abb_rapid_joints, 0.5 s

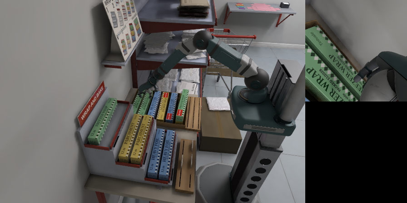R joints 15 56 87 2 -18, 686 -165 950, -6 -17 -98, 100 -2 -6, 32, tips 15 14 124, 15 79 126, 7 44 74. Torso joints 788. Base. Camera 407 986 1845, 15 -77 -62, -98 -19 -1
MoveAbsJ [15.2,56.5,87.0,1.9,-17.9], vmax, fine, tool0;
g_MoveTo 32.2;
Set_thumb [15.1,14.2,124.5];
Set_index [14.9,79.3,125.8];
Set_middle [6.6,43.7,74.3];
Set_torso [787.8];
Set_base [0.0,0.0,0.0];

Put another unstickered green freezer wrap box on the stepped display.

MoveAbsJ [15.2,59.8,83.5,4.3,-18.0], vmax, fine, tool0;
g_MoveTo 31.9;
Set_thumb [15.0,14.8,124.4];
Set_index [14.9,79.1,125.8];
Set_middle [6.6,43.7,73.6];
